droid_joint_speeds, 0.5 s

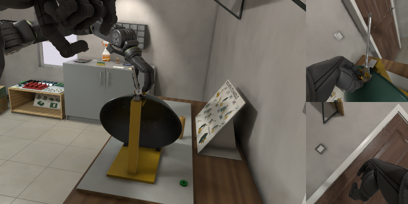R joints 84 63 -56 113 42 -65 50, 602 -278 510, 64 0 -77, 77 0 64, 11, tips 14 23 91, 14 56 92, 5 36 62, -8 34 55, -17 33 50. L joints 117 59 -119 103 96 -38 20, 566 216 314, 4 -17 -98, -90 42 -11, 8, tips 12 -28 104, 17 -51 105, 3 -46 103, -11 -46 102, -23 -47 92. Torso joints 783. Base. Camera 701 -531 538, -11 94 -33, 99 15 8

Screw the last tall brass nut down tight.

[0.00, 0.00, 0.00, 0.00, 0.00, 0.00, 0.00, 0.87, 0.000, 0.000, 0.000, 0.000, 0.000, 0.000, 0.000, 0.000, 0.000, 0.000, 0.000, 0.000, 0.000, 0.000, 0.000, 0.06, -0.01, -0.01, 0.03, -0.08, -0.06, 0.16, 0.82, 0.000, 0.000, 0.000, 0.001, -0.008, 0.001, 0.000, 0.000, 0.000, 0.000, 0.000, 0.000, 0.000, -0.002, 0.000, 0.000, 0.000, 0.000, 0.000]
